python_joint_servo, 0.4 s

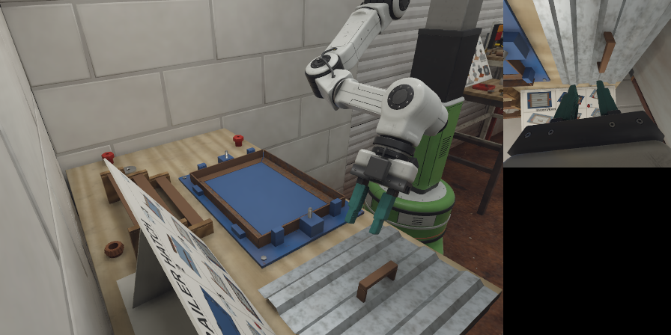R joints -7 61 -83 79 29 -81 74, 890 421 129, 53 12 -84, -22 98 0, 36. Torso joints 520. Base. Camera 1297 694 493, -47 -74 -48, -83 55 -4
arm.servo_j([-0.121, 1.069, -1.449, 1.384, 0.504, -1.413, 1.285])
arm.gripper.move(0.036)
torso.move(0.520)
base.move(0.000, 0.000, 0.000)

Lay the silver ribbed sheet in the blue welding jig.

arm.servo_j([-0.390, 1.085, -1.442, 1.010, 0.418, -1.350, 1.532])
